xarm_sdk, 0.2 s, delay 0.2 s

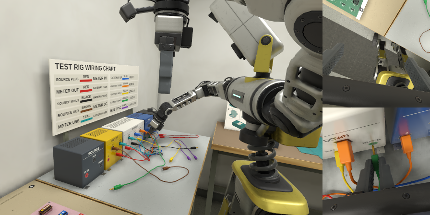R 456 -436 55, 48 -13 -87, -27 -96 -1, 11. L 343 242 423, 0 0 -100, 0 -100 0, 110. Base. Camera 329 635 453, 5 -98 -20, -100 -7 6
right.set_servo_cartesian([455.7, -435.8, 54.5, -179.7, -30.0, -15.9])
right.set_gripper_position(84)
left.set_servo_cartesian([343.5, 241.6, 422.7, 180.0, 0.0, 0.0])
left.set_gripper_position(850)
base.move(0.0, 0.0, 0.0)

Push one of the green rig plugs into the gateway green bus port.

right.set_servo_cartesian([478.1, -442.9, 55.1, -179.9, -29.8, -16.0])
right.set_gripper_position(0)
base.move(-0.1, 0.0, 0.0)
